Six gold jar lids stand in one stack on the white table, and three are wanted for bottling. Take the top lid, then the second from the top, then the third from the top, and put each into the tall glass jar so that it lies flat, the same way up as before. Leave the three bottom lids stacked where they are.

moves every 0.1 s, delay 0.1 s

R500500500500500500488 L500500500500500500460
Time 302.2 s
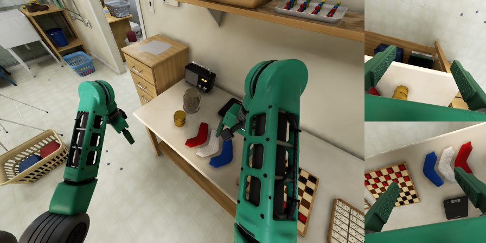C553 R538601300500600500426500567104e518569213 L428632328500600500426500567104e418605241

R497502503501494499500 L500499502500505499460
R492506508502484498500e496511503 L500497504501512498460
R486510513504471497500 L500495508502521497500
R481513518505461495500 L500493510503528496500
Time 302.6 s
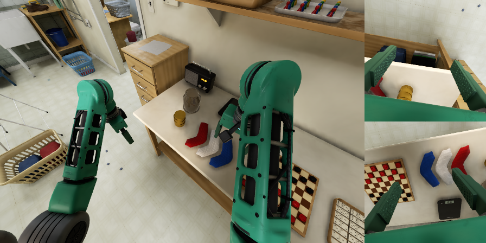C553 R536602302502600502417500555092e518570213 L428631329502600501434501575103e418604241

R478514521505455494500 L501491512504532496460
R477516522504453492500 L500491513505533496460
R477516521504454491500e492506501 L501491512505533496460e499502511
R477515522504454490500 L500491512506534496460
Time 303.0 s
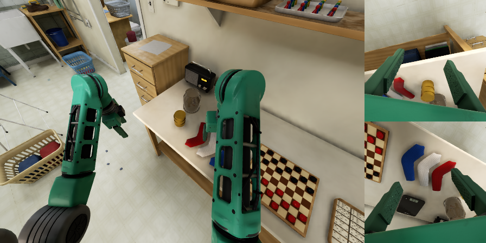C553 R528608310507599511400507496092e513576214 L428627334509600504473499596070e418603244

R477515522503454489500 L500491513507534496466
R477515522502454488500 L500491512507534497500
R477515522502454487500 L501491512508533497500
R477515521501455486500 L501491512508533497500
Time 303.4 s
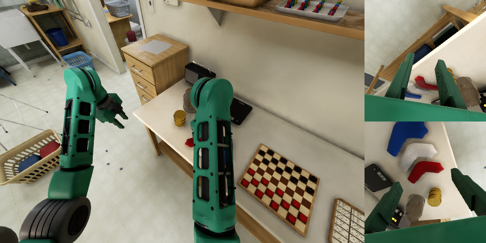C553 R518614319512597520425522437092e508577215 L428623339517598507520490597034e418602248

R477515521501455485500 L500491512509533497500
R477514522500455483500 L500491512510533498500
R478514522499456482500 L501491512511533498500
R478514521499457481500 L501491513511533498500
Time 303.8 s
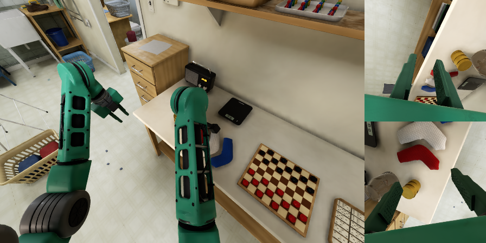C553 R509620328517594530484533407092e503580216 L428620343524597510561477576031e417601252

R477514521499457481500 L500491513512532498500
R477515521498457479500 L501490512512532498500
R477514522497458478500 L501491512513532499500
R477514522496459477500 L500490513514531499500
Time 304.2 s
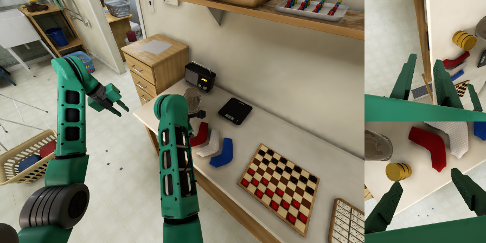C553 R500626337522589539549525416092e498580218 L429616348532594512587466536031e416599256

R480512519496464479500 L500492511513527500500
R484510515497471482500 L500493508510522500500
R491506510498482489500 L500496505507514500500
R496502505500492495500
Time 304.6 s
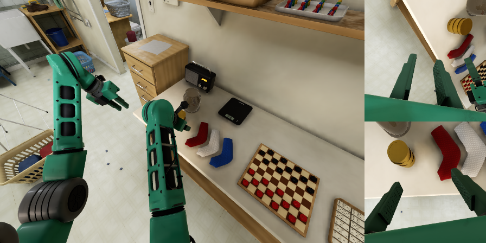C553 R492631344527585546585502447092e493578221 L429613353537592515593462498031e415597258

L500500500501502500500
R500501499500500500500
L500500500
R500499500
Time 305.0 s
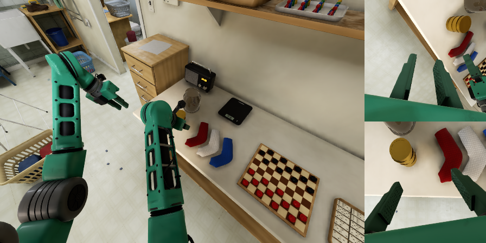C553 R492631344527584547587500451092e492578222 L429613353538591515593462494031e414597259

B500501499
B499506496
B497514490
B495524483
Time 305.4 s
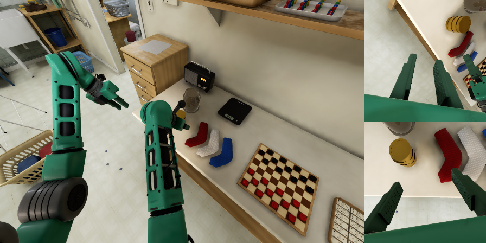C553 R492631344527584547587500451092e493578221 L429613353538591515592462494031e415597258

B494534476
B493542470
B491549464
B490556460
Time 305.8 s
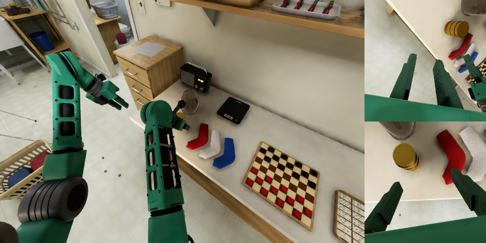C553 R492631344527584547587500451092e494578221 L429613353538591516593463494031e416597257

B490560457
B490564454
B489567452
B489568451
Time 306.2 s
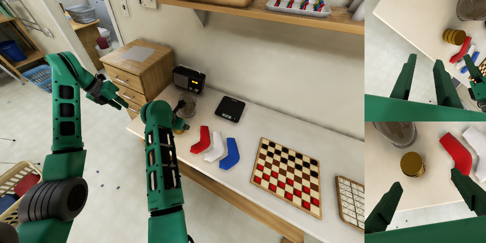C553 R492631344527584547587500451092e495578220 L429613353538591515593463494031e416597256

B489566452
B490563454
L501500500 B490560457
B491556460
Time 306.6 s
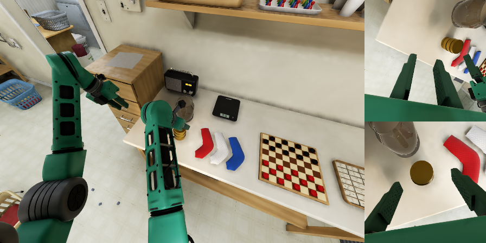C553 R492631344526584547587500451092e495578220 L429613353538591515593463494031e416597256

B491550464
B492543469
B494534476
B496526481
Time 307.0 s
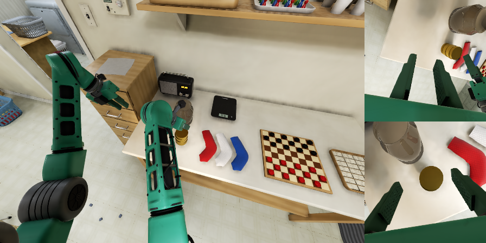C553 R491631344526584547587500451092e494578221 L429613353538591515593463494031e416597257

B497516488
B498507495
hold
hold
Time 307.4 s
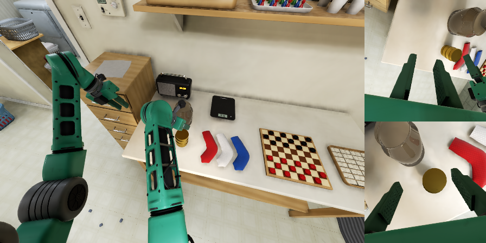C553 R492631344527584547587500451092e492578222 L429613353538591515593463494031e415597259

hold
hold
hold
R500503500e500503500 L500503500e500503500
R500508500e500508500 L500508500e500508500
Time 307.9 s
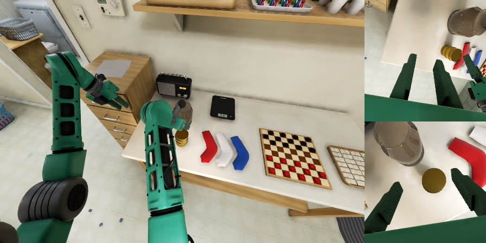C553 R492631344527584547587500451092e492578222 L429613353538591516593462494031e414597259

R500511500e500511500 L500511500e500511500
R500507500 L500507500
hold
hold
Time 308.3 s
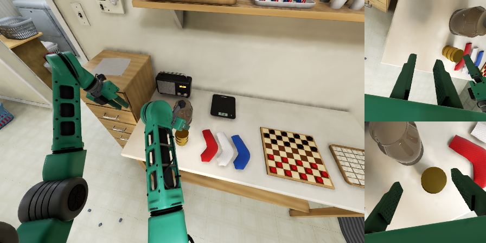C553 R492631344527584547587500451092e492578222 L429613353538591515593462494031e414597259

hold
hold
hold
R504512500e501508500
R508523501500501500500e503518501 Le500501501
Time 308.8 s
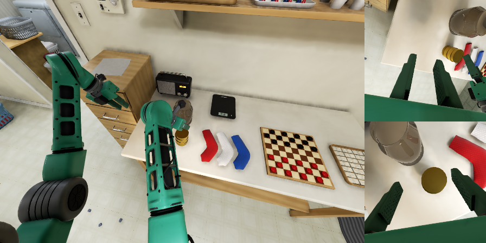C553 R492631344527584547587500451092e492578222 L429613353538591516593462494031e414597259

R511534502e504526502 Le500499500
R511535503501501500500e504521501
R509536502500501500500e503515502 Le500499500
R506530501e502509501
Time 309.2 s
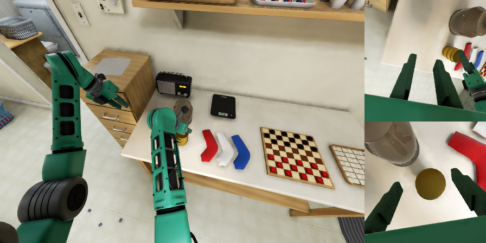C553 R495643345527584546586500450092e494586222 L429612353538591516593462494031e414597259

R503520501
R501514500 L500500500
hold
hold
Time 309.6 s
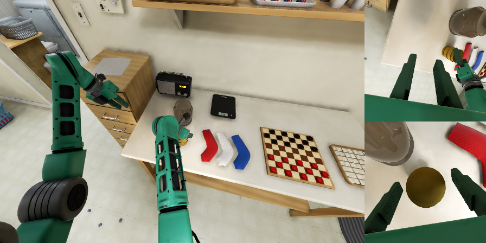C553 R497652345528584546586500449092e494588223 L429612353538591516593462494031e414597259

R500500501
R500501500500500500460
R500500500500500500460
R500499500500500500460
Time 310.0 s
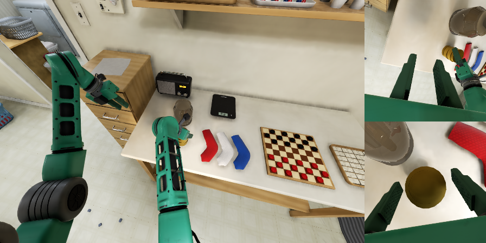C553 R497653345527584546586500449092e494588223 L429613353538591516593462494031e414597259

hold
R500500500
R500500500500500500460
R500500500500500500460
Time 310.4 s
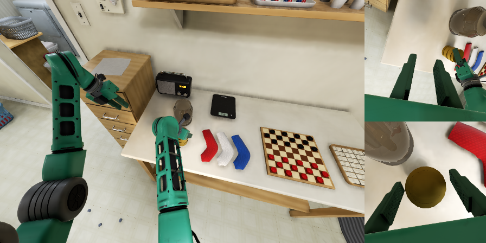C553 R497652345527584546586500449081e494588223 L429613353538591516593462494031e414597259

R500500500500500500460
R500500500500500500490
R500500500500500500490
R500500500500500500490
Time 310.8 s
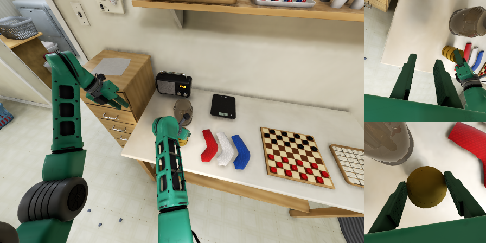C553 R497652345527584546586500449067e494588223 L429613353538591516593462494031e414597259

hold
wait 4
R500493500
R500485500
R500475500
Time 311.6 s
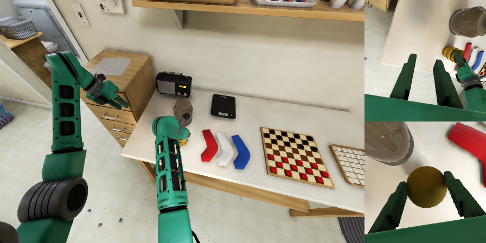C553 R497651345527584546586500449066e494588223 L429613353538591516593462494031e414597259

R500473500
R500474500
R500480500
R500489500
